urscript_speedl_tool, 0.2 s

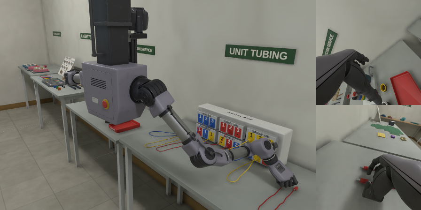R 622 713 998, 30 91 27, 52 7 -85, 9, tips 16 29 108, 22 64 109, 5 43 74, -11 40 66, -27 38 59. L -226 431 1802, -18 94 30, -60 14 -79, 96, tips 15 12 123, 26 -105 124, 5 -106 125, -16 -106 122, -40 -102 103. Base. Camera 730, 0 31 95, 100 -1 0

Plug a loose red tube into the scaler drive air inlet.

speedl(in_tool([-0.009, -0.005, 0.038, 0.00, 0.00, 0.00]), a=5) # right
rq_move(230) # right
set_thumb([0.000, 0.000, 0.000]) # right
set_index([0.000, 0.000, 0.000]) # right
set_middle([0.000, 0.000, 0.000]) # right
set_ring([0.000, 0.000, 0.000]) # right
set_little([0.000, 0.000, 0.000]) # right
speedl(in_tool([0.000, 0.000, 0.000, 0.00, 0.00, 0.00]), a=5) # left
rq_move(0) # left
set_thumb([0.000, 0.000, 0.000]) # left
set_index([0.000, 0.000, 0.000]) # left
set_middle([0.000, 0.000, 0.000]) # left
set_ring([0.000, 0.000, 0.000]) # left
set_little([0.000, 0.000, 0.000]) # left
set_base([0.000, 0.000, 0.00])
